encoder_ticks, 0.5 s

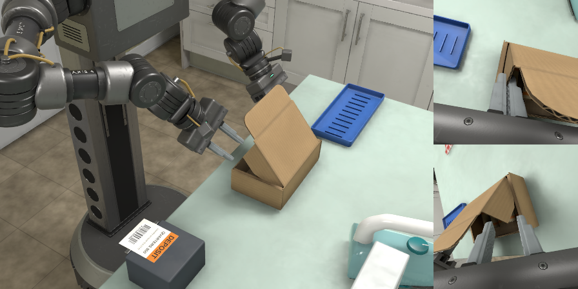R joints 94 51 -106 124 -36 -22 -17, 534 -173 154, 47 50 -72, -3 -81 -58, 34. L joints 105 -5 -124 114 -74 -35 35, 540 59 116, 65 5 -76, 7 -100 0, 2. Torso joints 783. Base. Camera 1030 -894 863, -47 62 -62, 80 60 0
3114,2627,838,3461,1642,1800,1851,34,3245,1994,633,3345,1210,1654,2448,2,783,0,0,2048

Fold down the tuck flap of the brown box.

2963,2700,911,3255,1892,2333,1975,34,3246,1993,632,3346,1208,1650,2451,0,782,0,0,2048
